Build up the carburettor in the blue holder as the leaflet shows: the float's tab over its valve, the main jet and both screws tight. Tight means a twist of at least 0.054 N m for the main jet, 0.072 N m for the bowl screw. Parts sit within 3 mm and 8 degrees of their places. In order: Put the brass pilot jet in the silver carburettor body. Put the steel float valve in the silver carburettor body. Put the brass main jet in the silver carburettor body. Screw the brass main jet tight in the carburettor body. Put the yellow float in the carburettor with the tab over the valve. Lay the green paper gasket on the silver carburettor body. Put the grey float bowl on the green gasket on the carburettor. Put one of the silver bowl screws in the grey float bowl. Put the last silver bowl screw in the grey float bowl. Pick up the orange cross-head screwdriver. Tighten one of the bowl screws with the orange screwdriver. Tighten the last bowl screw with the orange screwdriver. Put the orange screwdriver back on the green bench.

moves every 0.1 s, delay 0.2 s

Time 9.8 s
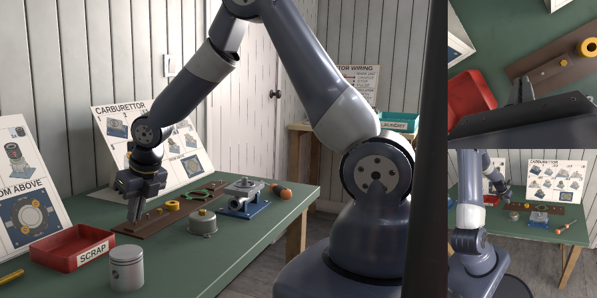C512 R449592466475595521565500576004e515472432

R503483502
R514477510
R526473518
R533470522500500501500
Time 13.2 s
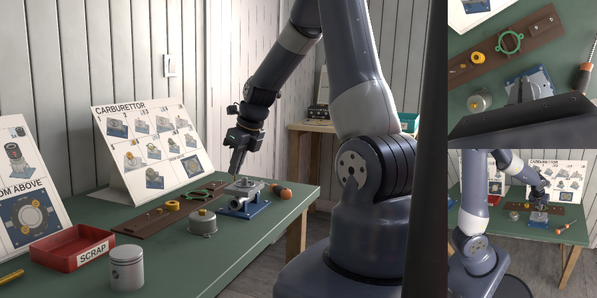C512 R507576508473594520562500579004e551460442

R500502499
hold
R500502499499500500500
hold
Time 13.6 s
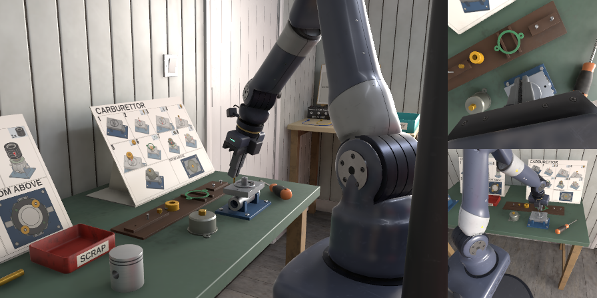C512 R507577508473594521562500579004e550461443

hold
R500500499
R500498499
R500497500
R500498501
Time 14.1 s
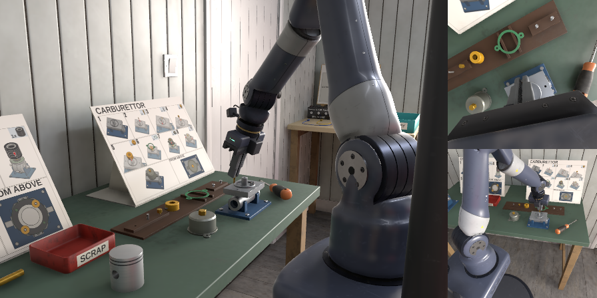C512 R507577508473594520562501579004e550461443

R500501501
R500504500
hold
hold
